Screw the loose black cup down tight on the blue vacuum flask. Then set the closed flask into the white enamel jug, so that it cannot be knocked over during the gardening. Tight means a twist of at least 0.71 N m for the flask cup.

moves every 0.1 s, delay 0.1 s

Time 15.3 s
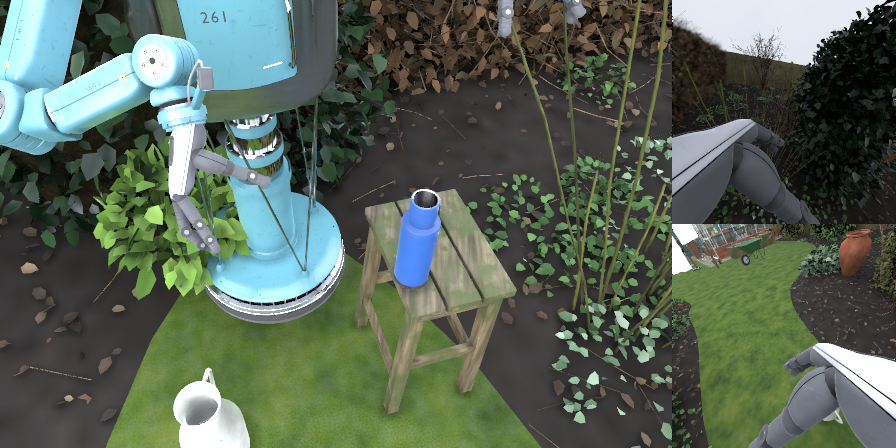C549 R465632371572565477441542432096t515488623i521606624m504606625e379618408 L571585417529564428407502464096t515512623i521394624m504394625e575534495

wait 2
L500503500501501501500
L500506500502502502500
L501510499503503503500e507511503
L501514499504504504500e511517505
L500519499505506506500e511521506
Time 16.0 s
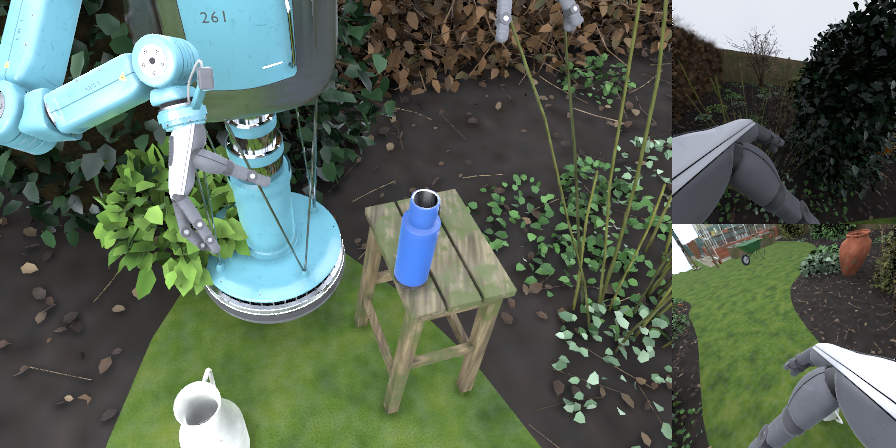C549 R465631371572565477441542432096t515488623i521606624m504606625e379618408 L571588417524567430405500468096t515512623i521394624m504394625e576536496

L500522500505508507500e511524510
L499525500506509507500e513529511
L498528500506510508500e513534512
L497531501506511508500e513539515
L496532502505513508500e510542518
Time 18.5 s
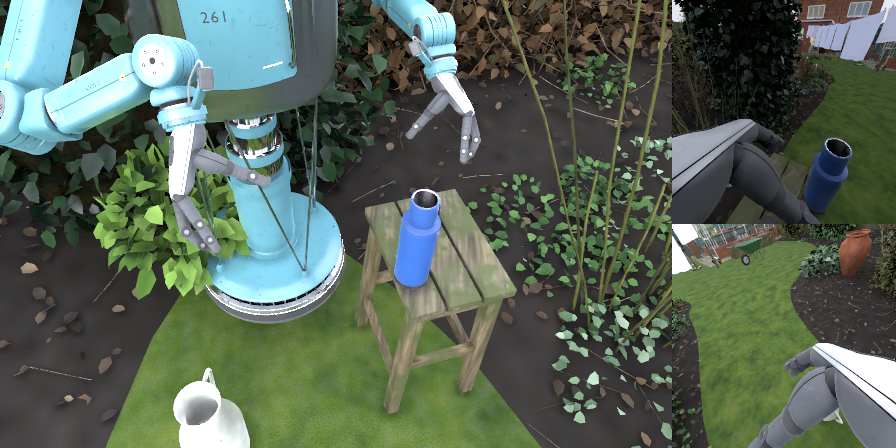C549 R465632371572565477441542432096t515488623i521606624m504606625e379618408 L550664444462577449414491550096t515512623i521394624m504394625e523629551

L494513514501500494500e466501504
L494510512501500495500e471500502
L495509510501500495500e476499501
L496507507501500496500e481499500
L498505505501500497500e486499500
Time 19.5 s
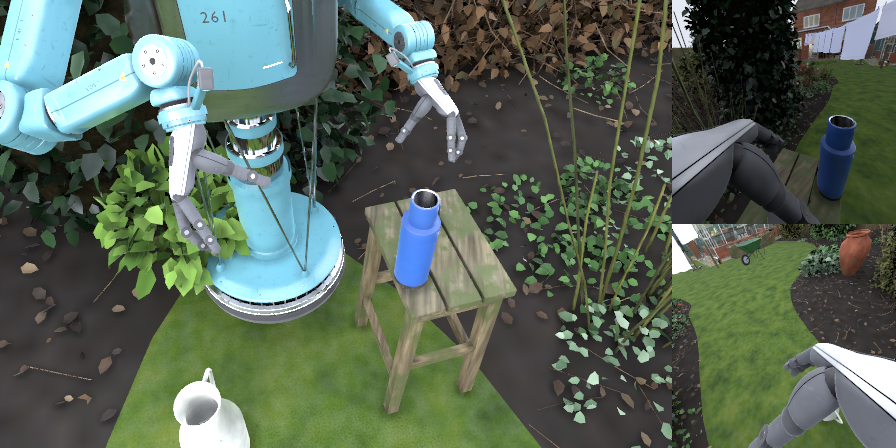C549 R465632371572565477441542432096t515488623i521606624m504606625e379618408 L548671451471582450413500550096t515512623i521394624m504394625e506629552

L505521503497500502500t500496501i500505501m500505500
L507534504495500502500t500495501m500505500
L509543504494500503500t500496501i500504501m500502500
L511548505493500504500t500499500i500501500m500501500
L511550506493500504500
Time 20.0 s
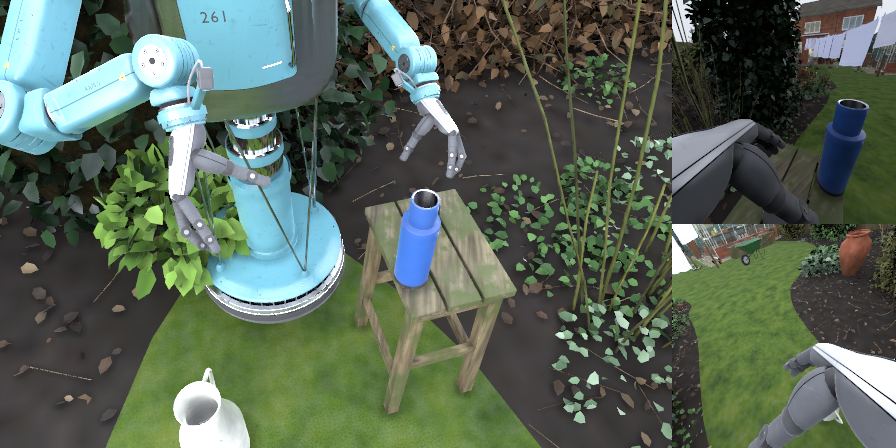C549 R465632371572565477441542432096t515488623i521606624m504606625e379618408 L551686452468576444414500550092t515507624i521400626m504399625e512628553

L509548506495499503500i500499500
L507544504497499502500i500499500
L505539502
L503535502
L500530501
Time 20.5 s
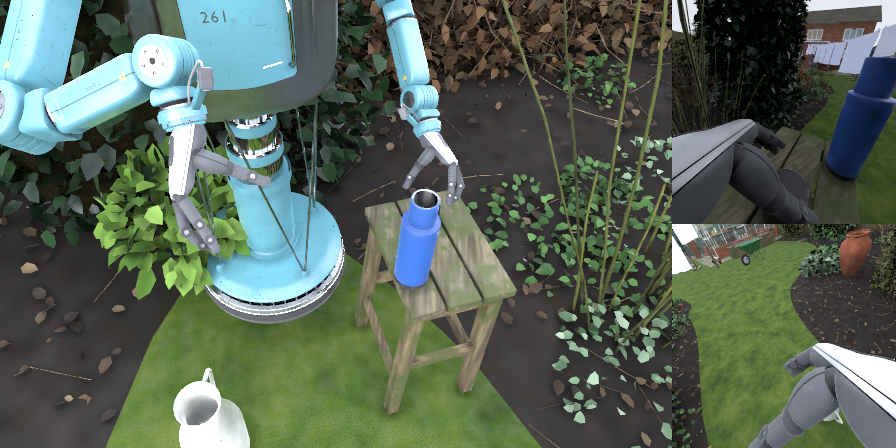C549 R465632371572565477441542432096t515488623i521606624m504606625e379618408 L554709454465571439413500550092t515507624i521400626m504399625e533628548

L499525500
L500520499500500500500
L501516500
L500510500
hold
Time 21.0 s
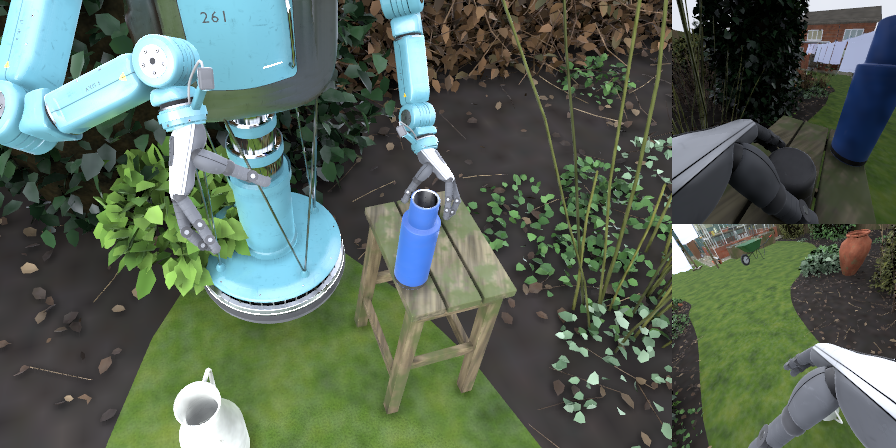C549 R465632371572565477441542432096t515488623i521606624m504606625e379618408 L555721455465571439413500550092t515507624i521400626m504399625e539632540

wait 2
Lt500496500i500502500m500503500
Lt500494500i500504500m500505500
Li500504500m500505500
Lt500495500i500504500m500505500
Lt500495500i500503500m500505500
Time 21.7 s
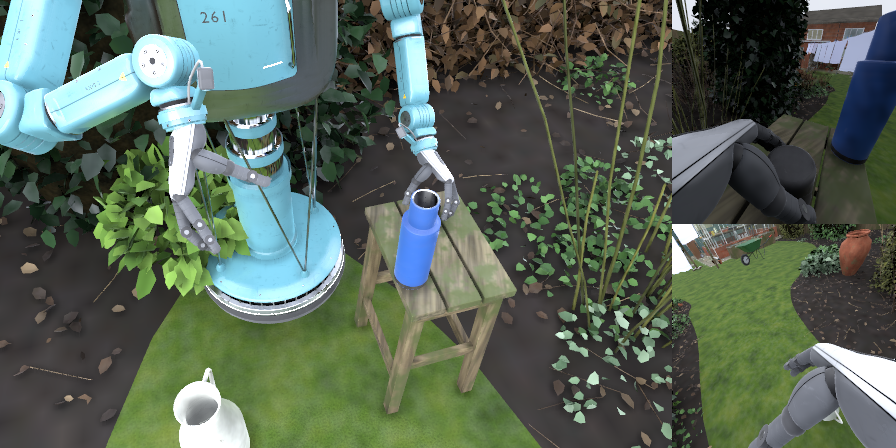C549 R465632371572565477441542432096t515488623i521606624m504606625e379618408 L554721454465571439413500550083t516502624i521404626m504403625e539633539

Lt500494500i500503500m500505500
Lt500495500i500503500m500505500
Lt500495500i500503500m500505500
Lt500495500i500503500m500505500
Lt499500500i500503500m500499500
Li500503500m500499500
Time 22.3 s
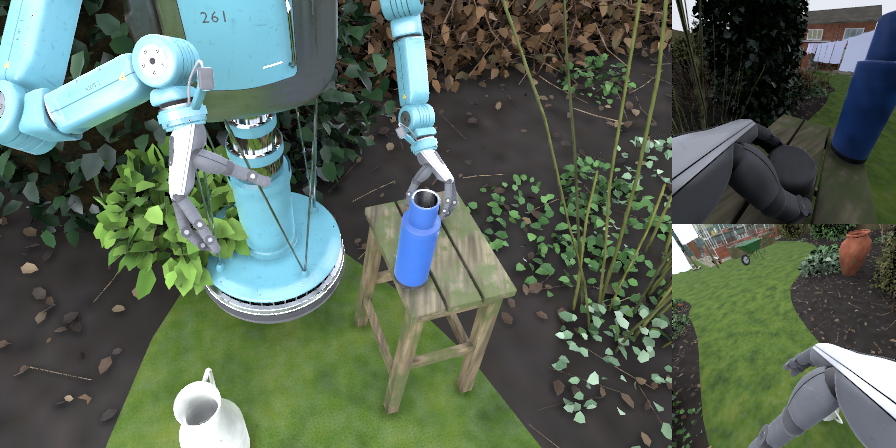C549 R465632371572565477441542432096t515488623i521606624m504606625e379618408 L554721454465571439413500550070t515495624i521410626m504410625e539633539

Lt500495500i500501500m500502500
Lt501489500i500503500m500504500
Lt501486500i500506501m500505500
hold
Li500508500m500506499
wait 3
L500489500
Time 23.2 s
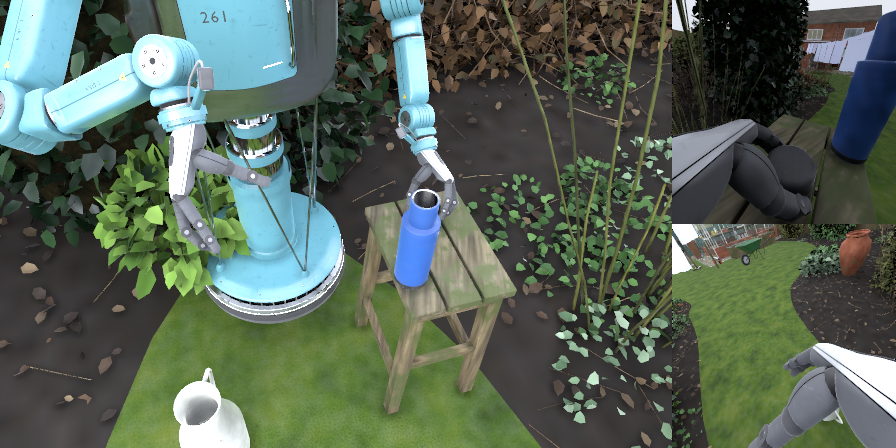C549 R465632371572565477441542432096t515488623i521606624m504606625e379618408 L554721454465571439413500550067t516493625i521411626m504411625e539633539

L500477500
L499466500
L500458500500501500500
L500452500500502500500
L500448499499504500500
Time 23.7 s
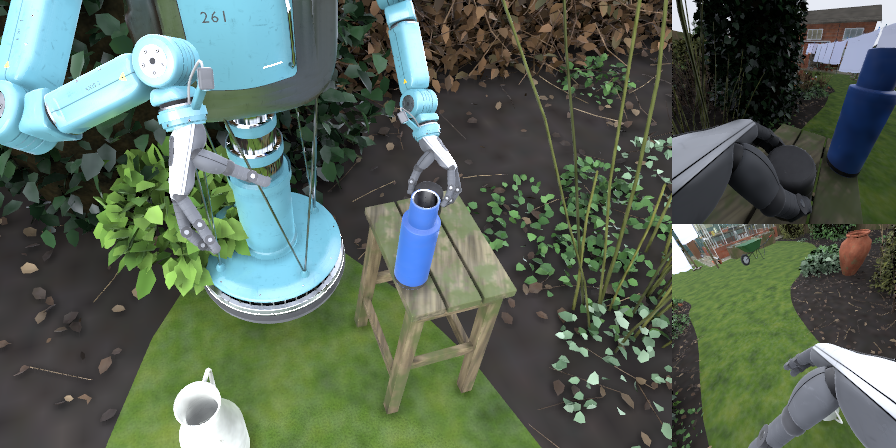C549 R465632371572565477441542432096t515488623i521606624m504606625e379618408 L554708454465571439413500550067t516493625i521411625m504411625e534628548

L501446499499504500500
L501446499500504500500
L500446499500504500500
L499446499499504500500
L500446499499504500500
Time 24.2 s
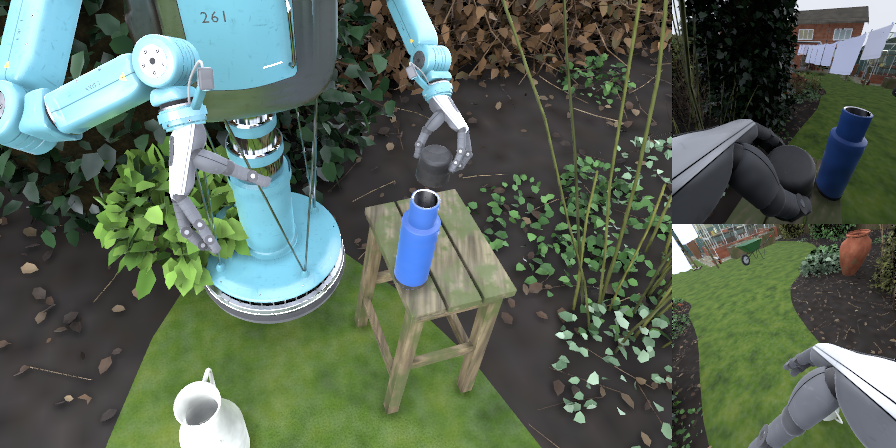C549 R465632371572565477441542432096t515488623i521606624m504606625e379618408 L555680454461571442417500556067t516493625i521411625m504411625e529618558

L499448496499504500500
L496454485499505501500
L493463473500505501500
L491478461500505500500
L490493455499504500500
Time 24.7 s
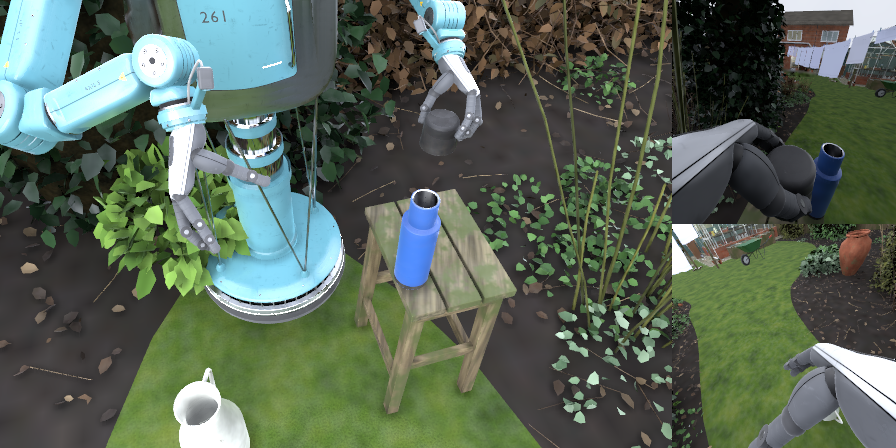C549 R465632371572565477441542432096t515488623i521606624m504606625e379618408 L553654449456571445422499563067t516493625i521411625m504411625e534614560

L488501452499504500500
L488503452500504500500
L488503453500504500500
L489503456500504500500
L491502465
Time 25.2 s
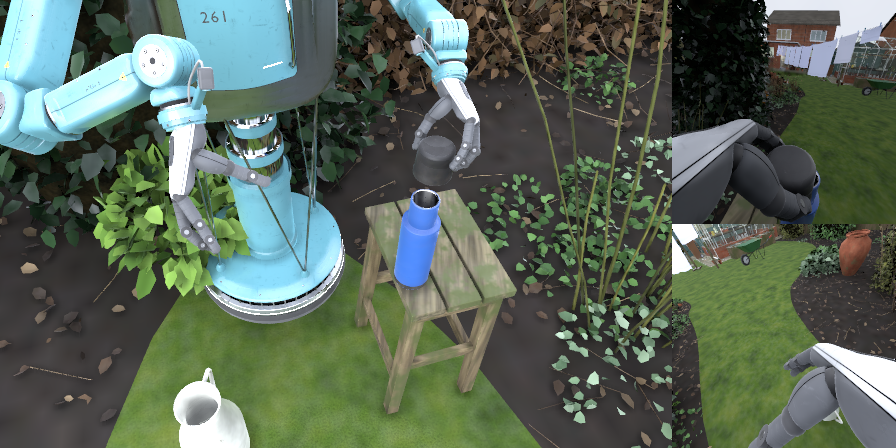C549 R465632371572565477440542432096t515488623i521606624m504606625e379618408 L545654422451571449427500569067t516493625i521411625m504411625e544634533

L494501475500502500500
L496500487
L499500496
hold
hold
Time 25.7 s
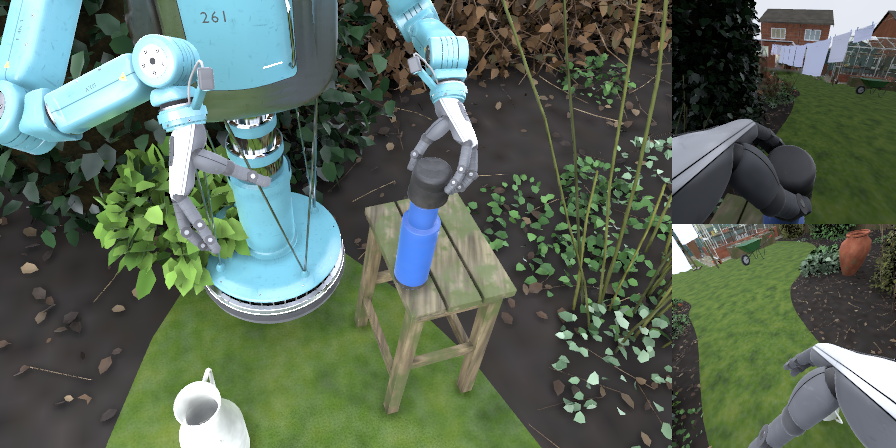C549 R465632371572565477441542432096t515488623i521606624m504606625e379618408 L543654413450571450429499571067t516493625i521411625m504411625e545637526

hold
L499505500
L497510501
L497512501
L499513501
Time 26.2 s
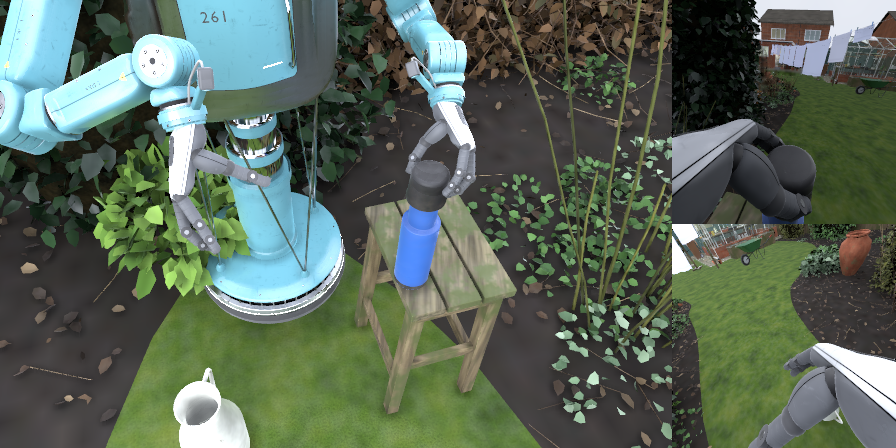C549 R465632371572565477441542432096t515488623i521606624m504606625e379618408 L542657413450571450429500571067t516493625i521411625m504411625e544637526

L501514500
L501517500
L500518500
L500519500
L500518500
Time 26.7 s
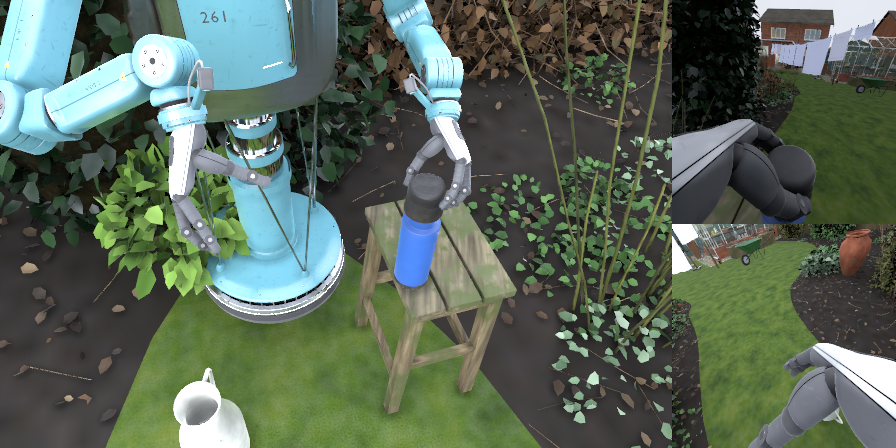C549 R465632371572565477441542432096t515488623i521606624m504606625e379618408 L542666413450571450429500571067t516493625i521411625m504411625e542638527

L500516500
L500510500
hold
hold
hold
R502501502499496502500 Lt500493500i499503500m500502500
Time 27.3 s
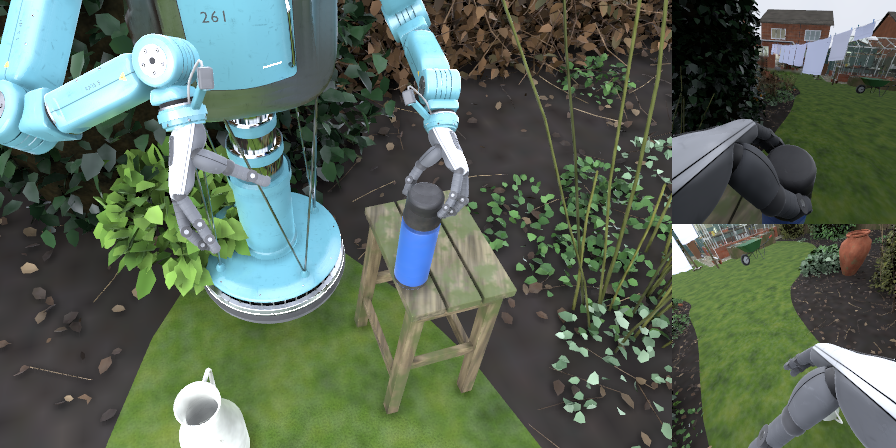C549 R465632371572565477441542432096t515488623i521606624m504606625e379618408 L542671413450570450429500571067t516493625i521411625m504411625e541638527

R504502505498493505500 L500501501t499500500i499500500m500500501
R505502506497491505500 Lt500501500i500499500m500499500
R506502505497491505500 Lt500502500i500499500m500499500
R505502505498491505500 Lt500502500i500498500m500498499
R505501505498492505500 L500500501t500503500i500497500m500497500
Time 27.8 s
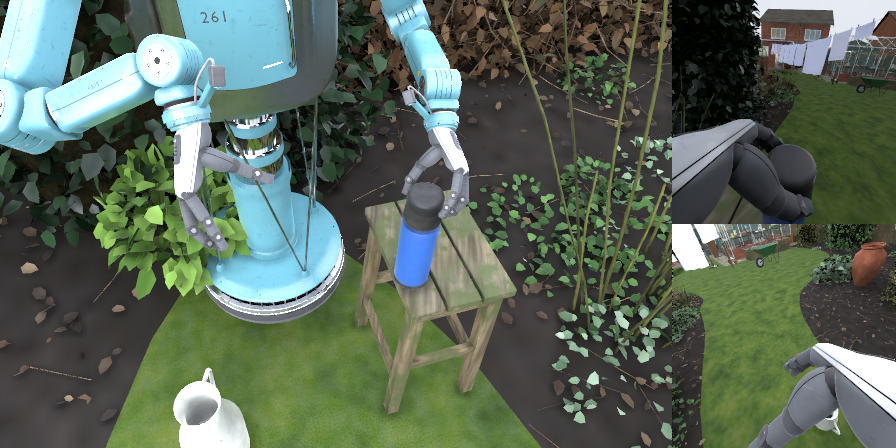C549 R467633373570569483446536423096t515488623i521606624m504606625e380617407 L542671413450571450429500571070t516495625i521409625m504410625e541638527

R505502506497492505500 Lt499509500i500491500m500492500
R505502506497491505500 L501499500t499514499i500488499m500488500
R505502506498491505500 L501499500t499513498i500490498m500488500
R505502505498491506500 Li500495499
R505502506497491505500 L502500502498500501500t500504499
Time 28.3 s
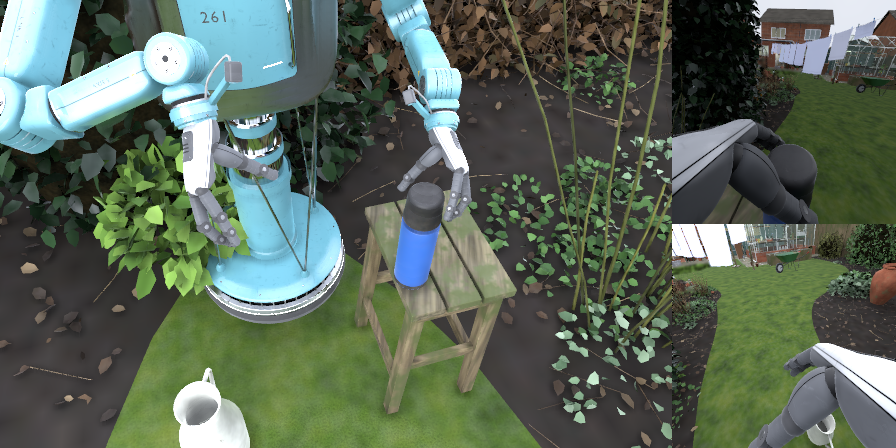C549 R469634376565575491456527414096t515488623i521606624m504606625e381616406 L543671413450571450429500571096t515508624i521397625m504397625e541638527

R505502506497491505500 L503501504497500502500i500499500
R505502506497492505500 L504502505497500503500
R505502505498492505500e503493495 L505503505497500503500
R505502505498491505500 L506504506495500504500
R505502506498491505500 L507504507494499506500
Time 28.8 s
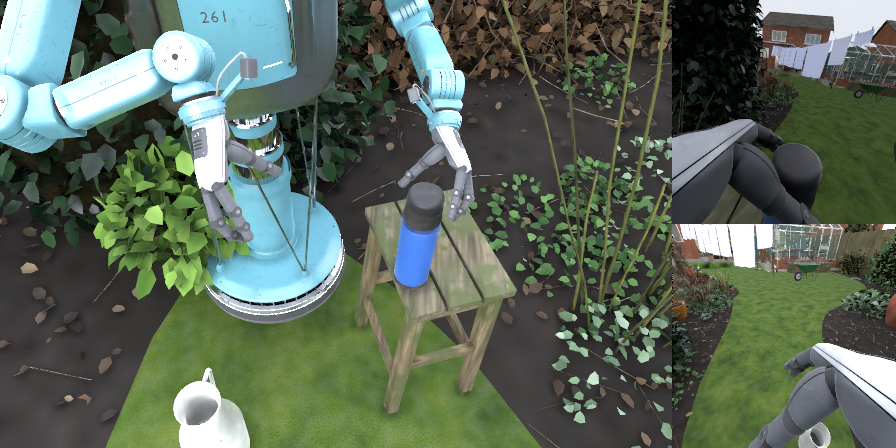C549 R472635380558581497468519407096t515488623i521606624m504606625e382613404 L544671415447567447429500571096t515512623i521394624m504394625e543636530

R506502507497491506500 L507504508494499507500
R506502506497491506500 L507505508493500506500
R506502506498491505500 L505506506493500506500
R505502506498492505500 L505508505493500507500
R505502506497492505500 L503509504493500507500
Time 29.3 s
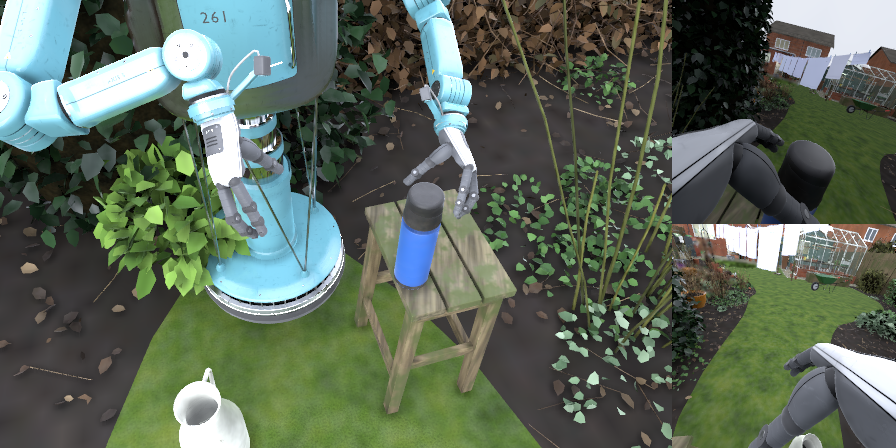C549 R474637383550587502482512402096t515488623i521606624m504606625e384611402 L547673419441554440429500570096t515512623i521394624m504394625e553628534

R506502506497491505500 L507511505494499506500e540470479
R506502506498491505500 L507513505494498506500e529481477
R505502506498491505500 L505515503493498506500e516493479
R505503506498491505500 L501516501493499506500e504505482
R505502506497491505500 L500515500493500506500e498510485
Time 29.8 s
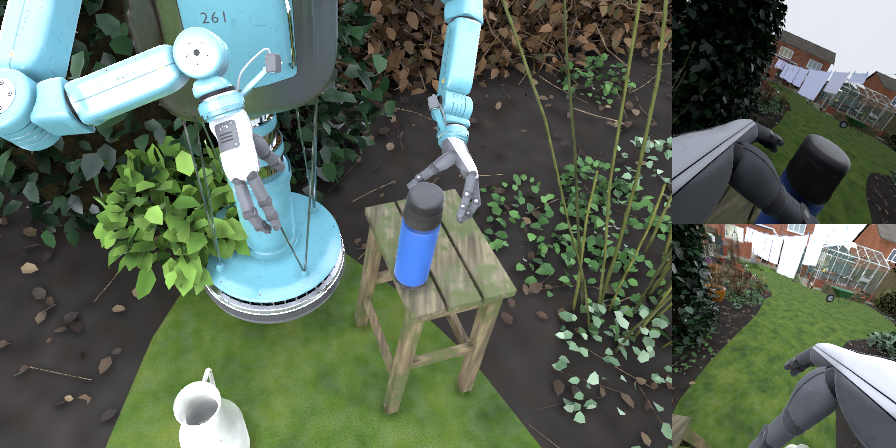C549 R477638386541591505497507400096t515488623i521606624m504606625e387610401 L550679421437539433427500569096t515512623i521394624m504394625e569617524

R505502506497492505500 L498516500493500507500
R506502506497492505500 L498517499493500507500
R506502506498491505500 L498518499494500506500
R506502506498491506500 L498518499494500506500
R505502506497491506500 L497516497494500506500
